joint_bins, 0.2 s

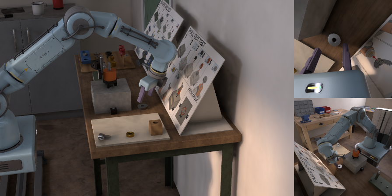R joints 1 47 3 74 -12 89 14, 631 58 56, -26 26 -93, 70 72 1, 59. Torso joints 457. Camera 308 -1646 801, 16 90 -40, 98 -19 -2

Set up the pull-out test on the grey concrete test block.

127 128 128 135 132 118 132 211 128
